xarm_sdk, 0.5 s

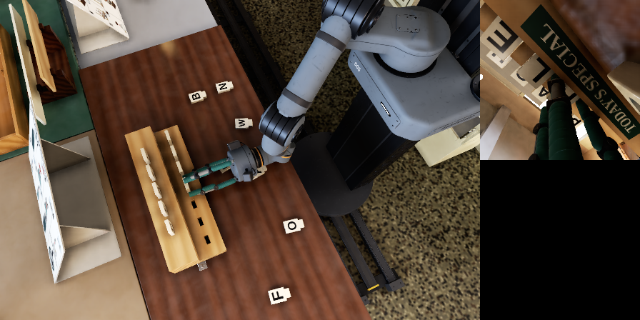R 647 8 70, 100 0 1, 1 0 -100, 49. Base. Camera 634 344 1013, -15 -34 -93, -92 39 1
arm.set_servo_cartesian([646.7, 8.4, 69.8, -89.7, -0.1, -90.3])
arm.set_gripper_position(326)
base.move(0.0, 0.0, 0.0)

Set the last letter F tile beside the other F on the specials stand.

arm.set_servo_cartesian([626.9, 11.2, 73.5, -92.6, -0.6, -91.2])
arm.set_gripper_position(360)
